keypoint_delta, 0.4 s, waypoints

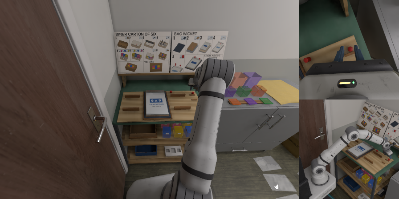R 359 566 767, 11 90 43, 96 0 -27, 32. Base. Camera 628, 0 66 75, 100 0 0

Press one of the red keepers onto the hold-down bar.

R505512499502500500494499505 B500500500
